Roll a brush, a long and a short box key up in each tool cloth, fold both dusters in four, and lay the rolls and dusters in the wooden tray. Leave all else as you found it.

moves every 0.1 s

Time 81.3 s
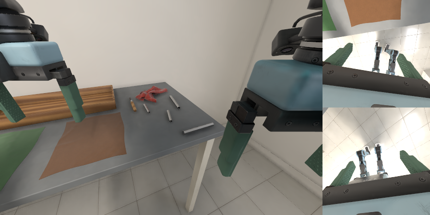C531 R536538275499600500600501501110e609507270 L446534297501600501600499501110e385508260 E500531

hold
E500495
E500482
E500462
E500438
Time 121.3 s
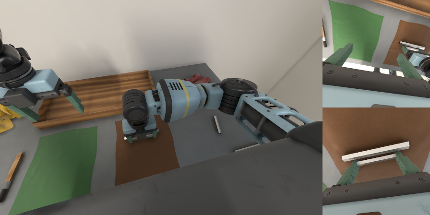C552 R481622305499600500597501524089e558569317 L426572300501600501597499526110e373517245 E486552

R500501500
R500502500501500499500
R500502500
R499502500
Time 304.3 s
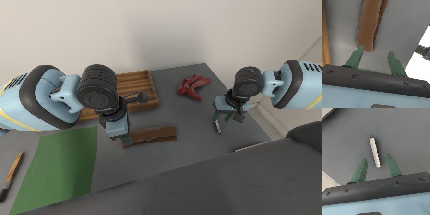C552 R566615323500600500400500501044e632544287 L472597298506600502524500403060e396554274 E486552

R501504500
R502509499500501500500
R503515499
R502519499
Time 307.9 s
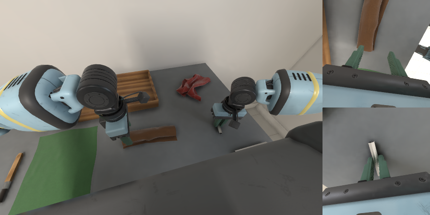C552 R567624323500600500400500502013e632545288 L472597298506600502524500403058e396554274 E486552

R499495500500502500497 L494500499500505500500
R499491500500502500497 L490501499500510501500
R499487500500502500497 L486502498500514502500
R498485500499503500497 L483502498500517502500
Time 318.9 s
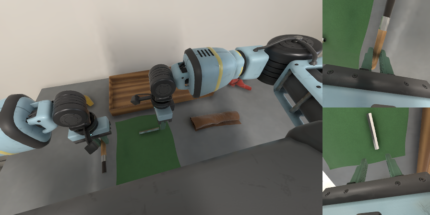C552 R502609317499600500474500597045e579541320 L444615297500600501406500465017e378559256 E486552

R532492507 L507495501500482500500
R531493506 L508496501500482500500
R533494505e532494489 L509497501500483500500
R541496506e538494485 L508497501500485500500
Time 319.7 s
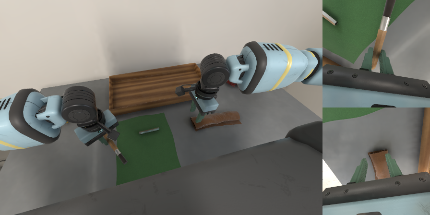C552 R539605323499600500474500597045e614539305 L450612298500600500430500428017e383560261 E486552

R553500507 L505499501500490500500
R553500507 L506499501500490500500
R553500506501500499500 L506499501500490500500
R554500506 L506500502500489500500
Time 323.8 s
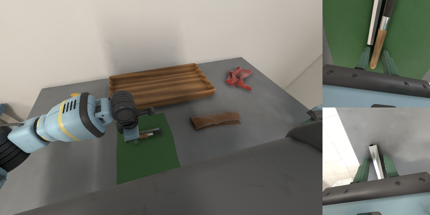C552 R662625314501600500473500596035e648547241 L472624306500600500526500403030e403571273 E486552

R500499500500500500495
hold
R500500500500500500495
hold
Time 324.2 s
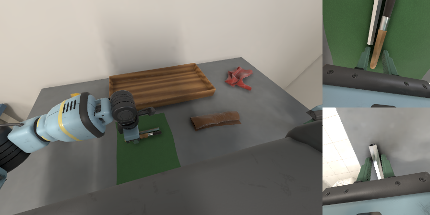C552 R662625314501600500473500596025e648547241 L472624306500600500526500403030e403571273 E486552

R500500500500500500495
hold
R500500500500500500495
hold
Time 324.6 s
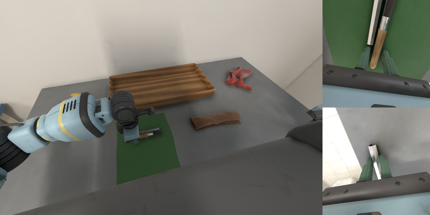C552 R662625314501600500473500596017e648547241 L472624306500600500526500403030e403571273 E486552

R500500500500500500495
hold
R500500500500500500495
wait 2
R500490501 L500493500
R497479503500500501500e500503497 L500485500
R486472506 L498479500
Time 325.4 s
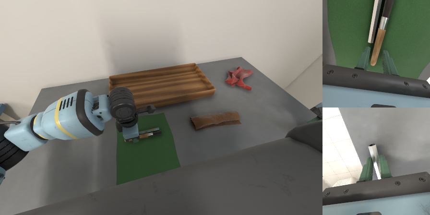C552 R661619315500600500473500596017e648547240 L472619306500600500525500403030e403570274 E486552

R474471509 L496479500
R463478512 L495485500
R456488513 L495492500
R454493514 L494494501
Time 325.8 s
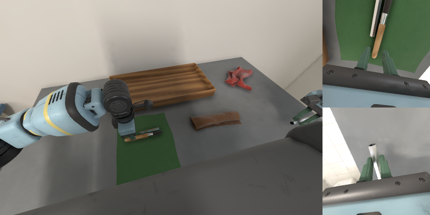C552 R644610320500600500473500596017e648546242 L470613306500600500525500403030e401567274 E486552

R454494514 L491494501
R453494513500501501500 L488495501
R453494513 L486495502
R454494513 L484496502
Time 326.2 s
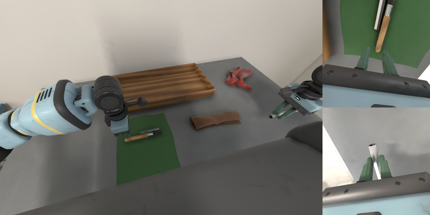C552 R624608326499600500474499596017e647545251 L465611307500600500526500403030e398565272 E486552

R454494513 L483497502e487493493
R453494512 L482497502
R453494509 L483497501
R452497503 L485498501
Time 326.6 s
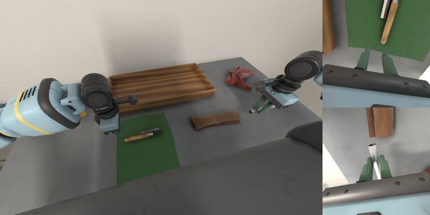C552 R603606330500600501474499597017e644544263 L457609307500600500525500403030e392563269 E486552

R452499499 L487498501
R452500497 L488498501
R452500496e488495529 L488498502
R452501496499500500500 L489498502
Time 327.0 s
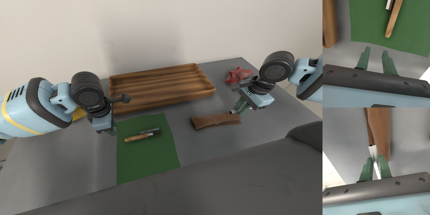C552 R581606329500600501474499597017e639542275 L452608308500600500525500403030e388562266 E486552

R452500496 L488498501
R451501495 L488498502
R451500496 L489499502
R452500495 L490500503
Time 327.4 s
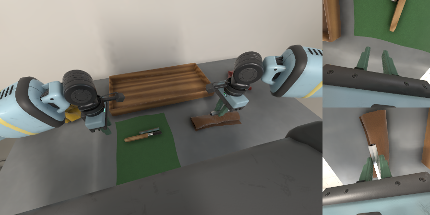C552 R560606327500600500474500597017e630541290 L447608308500600500526500403030e386561264 E486552

R452500495e470495533 L490500503
R452500496e466494533 L491500503
R452500496e462496532 L493501503
R452501496e461499529 L495501503
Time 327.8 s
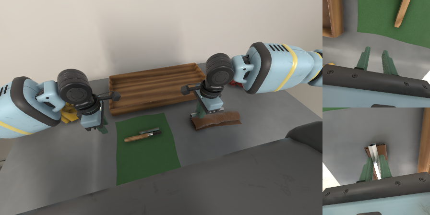C552 R539606325500600500474500597017e615539304 L443608309500600500525500403030e384561262 E486552

R452500496e460499526 L495500503
R452501495e457499524 L495501502
R451502495e455501522 L495502502
R452504494e453502519 L495501505
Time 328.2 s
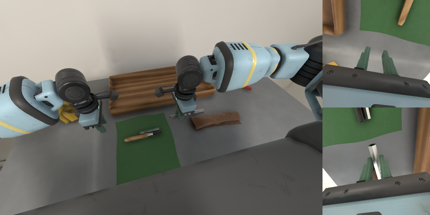C552 R517607323500600500474500597017e596539315 L441608311500600500526500403030e383561261 E486552

R453507493 L494503506
R454508493 L493503506
R453509492 L493503507
R453510491 L493504507
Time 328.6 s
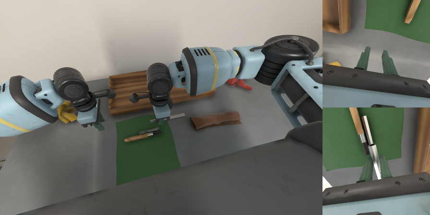C552 R496611319500600500474500596017e575542321 L438609314500600500526500403030e383561261 E486552

R453510491e453506503 L493504507
R453509492e453505499 L493504507
R455509492e455507497 L494504507
R464508494e464506496 L495503505
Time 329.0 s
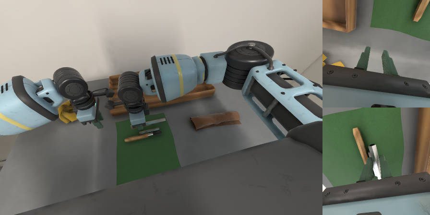C552 R476615315500600500474500596017e554545321 L435612317500600500526500403030e383561261 E486552

R475507495 L496503503
R487501498
L500500501
hold
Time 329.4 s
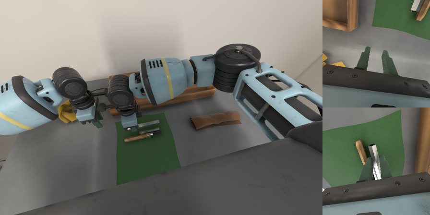C552 R471616314499600501474499596017e547546319 L434612317500600500526500403030e383561261 E486552

R500500500
hold
R500503499499501499500
R500507499
